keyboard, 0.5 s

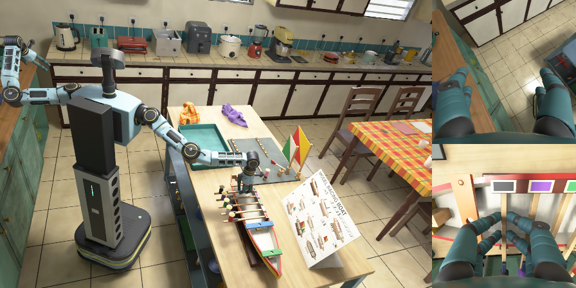R 325 1096 1077, 0 100 -1, 26 -1 -97, 3, tips 18 -10 131, 19 10 131, -19 10 130, -19 -10 131. L -960 816 1661, 8 78 62, 97 7 -22, 112, tips 19 66 131, 19 -66 131, -19 -66 131, -19 66 131. Base. Camera 1211, 10 60 80, 99 -16 0

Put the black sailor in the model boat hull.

R> z16 thumb 0 -21 6 index 0 27 9 middle 0 27 10 ring 0 -27 9
